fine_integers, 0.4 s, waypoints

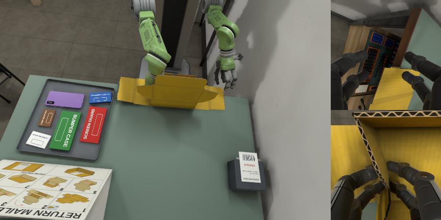R 529 -65 17, 0 0 -100, -5 100 0, 0, tips 18 -6 146, 18 8 146, -18 6 146, -18 -8 146. L 437 285 20, 49 25 -83, 78 29 55, 56, tips 18 36 147, 18 -36 147, -18 -36 147, -18 36 147. Base. Camera 976 -60 808, -41 6 -91, -7 99 10
52887,-6546,1718,-736,31381,4,0,1814,-624,14618,1842,756,14617,-1842,604,14581,-1842,-834,14621,43667,28527,1978,15537,22916,7310,5572,1822,3578,14670,1842,-3594,14662,-1842,-3598,14689,-1842,3580,14681,0,0,0

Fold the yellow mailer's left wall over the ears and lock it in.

52670,-6442,700,-728,31419,58,0,1856,435,14167,1842,-767,13918,-1842,-695,13959,-1842,669,13982,43924,28593,1094,15540,22909,7298,5620,1822,3566,14669,1842,-3600,14656,-1842,-3547,14668,-1842,3606,14684,1,5,3
